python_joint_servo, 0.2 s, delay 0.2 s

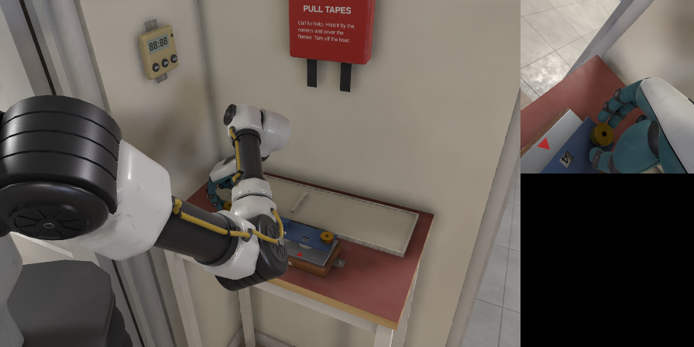R joints 23 28 86 62 -94 -63, 480 -314 933, 0 0 -100, 37 93 0, 31, tips 15 23 124, 23 70 125, 6 70 125, -10 40 66, -22 39 60. Torso joints 452. Base. Camera -312 -335 1525, 84 -6 -54, -11 -99 -6
arm.servo_j([0.399, 0.496, 1.505, 1.086, -1.645, -1.099])
arm.gripper.move(0.031)
arm.move_thumb(0.015, 0.023, 0.124)
arm.move_index(0.023, 0.070, 0.125)
arm.move_middle(0.006, 0.070, 0.125)
arm.move_ring(-0.010, 0.040, 0.066)
arm.move_little(-0.022, 0.039, 0.060)
torso.move(0.452)
base.move(0.000, 0.000, 0.000)

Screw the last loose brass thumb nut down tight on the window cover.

arm.servo_j([0.172, 0.470, 1.790, 0.728, -1.333, -0.359])
arm.gripper.move(0.007)
arm.move_thumb(0.016, 0.034, 0.123)
arm.move_index(0.023, 0.062, 0.125)
arm.move_middle(0.006, 0.062, 0.124)
arm.move_ring(-0.010, 0.040, 0.065)
arm.move_little(-0.021, 0.039, 0.058)
